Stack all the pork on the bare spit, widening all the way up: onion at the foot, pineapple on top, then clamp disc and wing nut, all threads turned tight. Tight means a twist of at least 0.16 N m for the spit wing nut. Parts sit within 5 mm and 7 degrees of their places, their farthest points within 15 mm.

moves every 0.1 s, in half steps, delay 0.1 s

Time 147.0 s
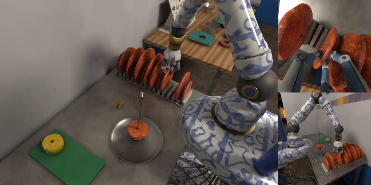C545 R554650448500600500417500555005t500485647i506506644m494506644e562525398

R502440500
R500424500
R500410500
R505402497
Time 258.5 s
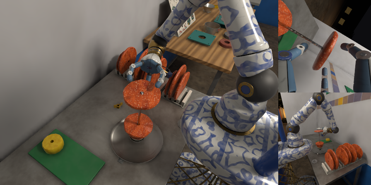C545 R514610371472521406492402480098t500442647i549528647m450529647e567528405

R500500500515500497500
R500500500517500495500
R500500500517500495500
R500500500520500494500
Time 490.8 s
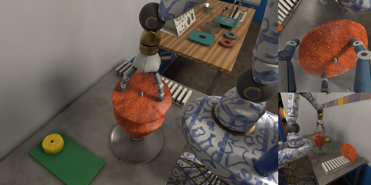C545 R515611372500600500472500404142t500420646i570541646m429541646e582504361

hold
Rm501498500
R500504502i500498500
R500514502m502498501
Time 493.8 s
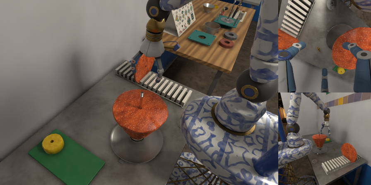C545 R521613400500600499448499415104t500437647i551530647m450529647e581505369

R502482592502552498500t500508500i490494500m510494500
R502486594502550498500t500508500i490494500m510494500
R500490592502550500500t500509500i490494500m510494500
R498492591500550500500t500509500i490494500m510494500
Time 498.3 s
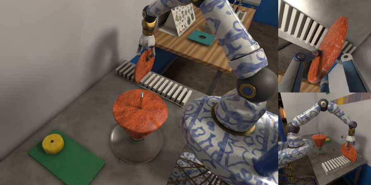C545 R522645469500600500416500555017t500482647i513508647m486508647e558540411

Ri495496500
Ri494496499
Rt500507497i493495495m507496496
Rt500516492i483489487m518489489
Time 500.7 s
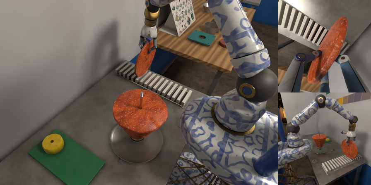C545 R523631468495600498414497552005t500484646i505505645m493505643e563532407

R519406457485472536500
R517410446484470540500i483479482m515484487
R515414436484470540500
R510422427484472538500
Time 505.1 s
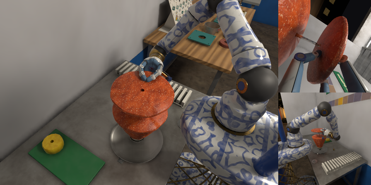C545 R517608377472490405505401509005t500483646i504504645m492504644e581548427

R500502498524500492500
R500502498526500493500
R500502498526500493500t501528482i489479485m510483489
R498502500520500494500
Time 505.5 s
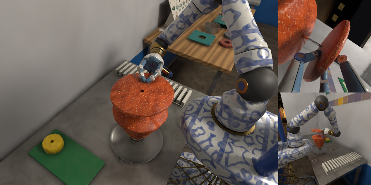C545 R517609376471508405500400491005t500482647i503504645m491503644e581539421

R498502500515500495500
R500502500
hold
hold
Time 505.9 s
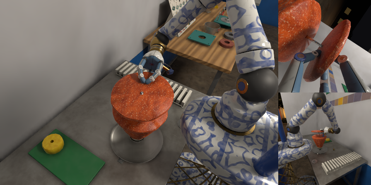C545 R516609376472519406496402481005t500482647i503504645m491503644e581534417

R500502502502500500500t500522488i489486490m510491493
Rt500508497i497495497m503495498
R500502500t500499500i501500500m499500500
Rt500498500i501500500m499500500
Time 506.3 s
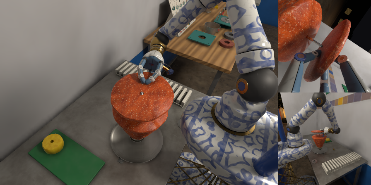C545 R516609376472520406497402480006t500481647i503504645m491503644e581534417

Rt500498500i502501500m498501500
R500500500t500499499i502501500m498501500
Rt500496499i507503500m494503500
Rt500489499i520509500m488508501
Rt500485500i523511501m484511502
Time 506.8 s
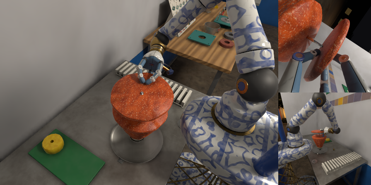C545 R516610376472520406497402480013t500478647i506506645m488505644e581534417

Rt500483500i523512501m482512502
Rt500483500i519510501m482511501
Rt500483500i517510501m482511501
Rt500482500i517509500m482511500
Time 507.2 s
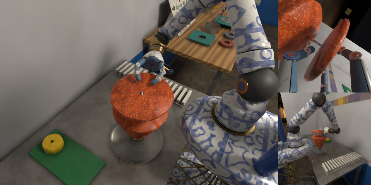C545 R516610376472520406497402480059t500458647i531518646m470517646e581534417

Rt500482500i517510500m483510500
Rt500482500i517510500m483510500
Rt500485500i517510500m483510500
Rt500485501i516509500m483510500
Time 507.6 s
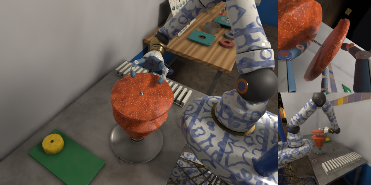C545 R516610376472520406497402480105t500436647i551530647m449529647e581534417

Rt500487500i515508500m485509500
Rm491505499
Rt500496499
hold
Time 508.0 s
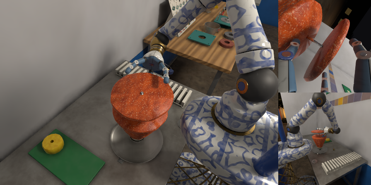C545 R516610376472520406497402480142t500420647i571540647m429541647e581534417

Rt500498499
Rt500498499
R500502500
R500504500t500498499
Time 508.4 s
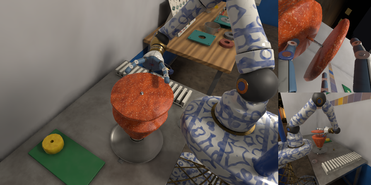C545 R517610376472520406497402480142t500419647i572541647m429541646e581534417

R500504500504500499500
R500504500509500498500
R502504502511500496500t500496498
R501504504513500494500t500494498
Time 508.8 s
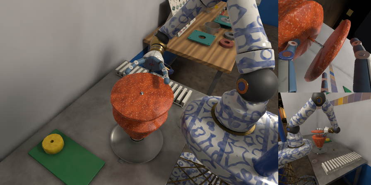C545 R517610376472524407495403476142t500422647i571541647m429541646e581533416

R499502504515500495500
R500502502515500495500t500492497
R502504502515500495500t500491497
R502504502517500495500t500490496
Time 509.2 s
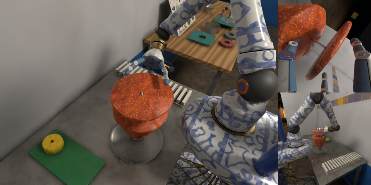C545 R517611377473534410492406467142t500423648i571541647m429541646e581529412

R500502502519500496500t500489496
R499502504519500496500t500488495
R499502504520500494500t500487495
R499502504522500494500
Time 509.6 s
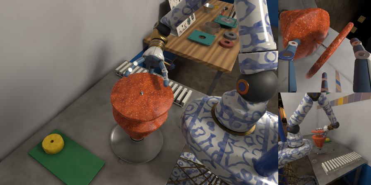C545 R517612377475546415489411455142t500421647i571541647m429541646e581523407

R500500502522500494500t500487495
R500500500522502494500
R500500500522502494500
R500500500522500494500
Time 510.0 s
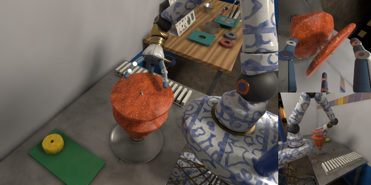C545 R517612378477559423484420443142t500413645i571541647m429541646e581518399

R498498500522500494500t500504501
R498496498522500492500t500508503
R498496498522500492500t500508503
R498496498524500494500t500505502
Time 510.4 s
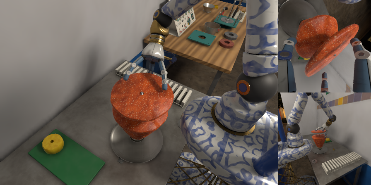C545 R517612378480572433481430431142t500415645i571541647m429541646e581513391

R498496498524500494500
R499496496522500492500t500501501
R499496496522500492500
R499494496524500494500
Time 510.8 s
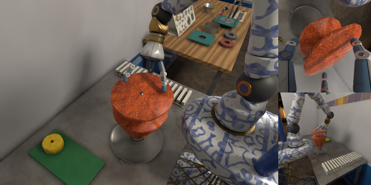C545 R517611378484583446477444421142t500418646i571541647m429541646e582509382

R499494494522500494500
R499494494522500494500
R497494495522500494500
R497494495522500494500
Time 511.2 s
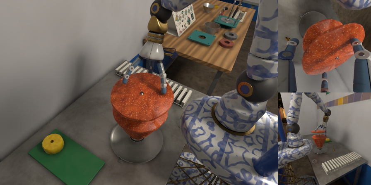C545 R516611377488591460475458413142t500418647i571541647m429541646e583506374

R497494493520500494500
R497494493520502494500
R497494493520500494500
R497494493520500494500
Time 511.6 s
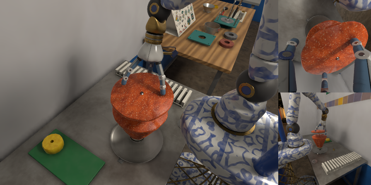C545 R516610376492596474473472408142t500418647i571541647m429541646e584505368

R497494493517500495500
R498494491517500495500
R498494489517500495500
R496494491515500495500
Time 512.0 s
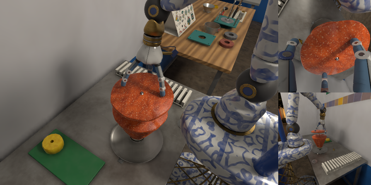C545 R516608375496599486472486405142t500418647i572541647m429541646e584504364

R496494491513500496500
R496494491513500496500
R498494491513500496500
R498496491511500498500
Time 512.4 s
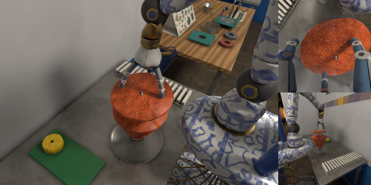C545 R515607373499600496472496404142t500418647i572541647m429541646e584504362

R499502496
R500508498
R502516500
R502520500
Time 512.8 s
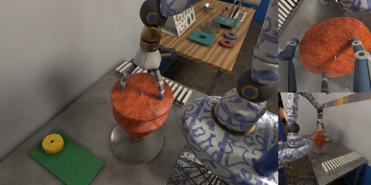C545 R515608372499600500472500404142t500418647i572541647m429541646e584504362

R500518502
R500516502i499500500
hold
Rm500500501
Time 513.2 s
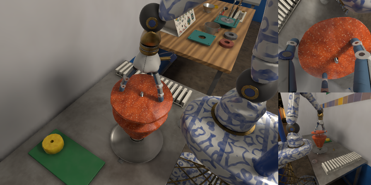C545 R515611373499600499472499404142t500418647i572542647m429541646e582504363

Ri498499500
R500502500
R500504500m500499500
R500512500
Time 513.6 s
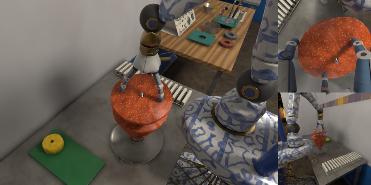C545 R515611373499600499472499404142t500418647i572542646m429542647e582504363

R500522500
R500538500
R500552500i498498501m500498500
R500552500
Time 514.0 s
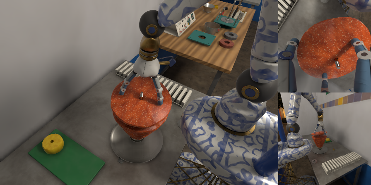C545 R515617373499600499472499404142t500418647i572542646m429542646e580505365

R500546500i498498502
R500536500
R500528500m500499501
R500518500
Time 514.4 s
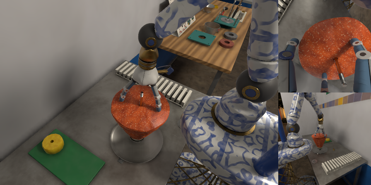C545 R515625373499600499472499404142t500418647i571541647m429540646e575507369

R500512500i497499501m501500501
hold
hold
R500504502
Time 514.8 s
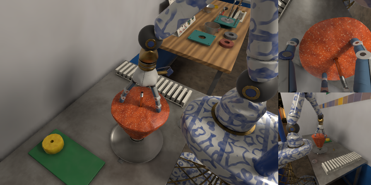C545 R515626373499600498472498404142t500418647i572541646m428541647e574508370

R501498506
R505484515
R509470528t500503500i495497501m503498500
R513456547502502498500t500509500i493496500m507496500
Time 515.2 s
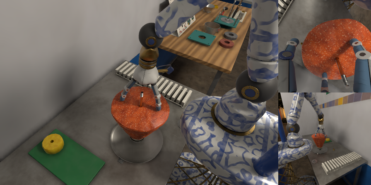C545 R515624375499600499472499404142t500418647i569540647m429541647e575507370

R514450564t500512500i491495499m510495499
R509452577500504500500t500511500i492495499m509495499
R498456581500508500500t500508499i491495499m509495499
R476466573500516498500t500506500i490494500m510494500
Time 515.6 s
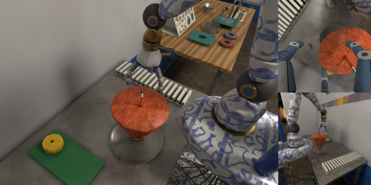C545 R518614388499600499470499405121t500431647i559534647m440535647e581505368

R450478559502520498500t500505500i492495500m509495500
R426492543502524500500t500506500i496497500m505497500
R411498527500526500500t500507500i497498500m503498500
R413504518500524500500t500500501i494496500m506496500
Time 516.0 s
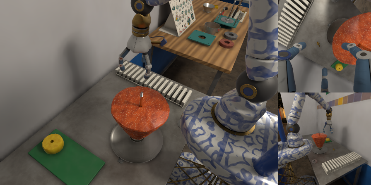C545 R506610400500600499456499410103t500438647i551529647m449529647e575509376

R422506511502520500500t500512501i478487498m522487498
R446504506502514502500t500501500i501500500m500500501
R465502503502510502500t500502499i505503500m495503500
R483500503
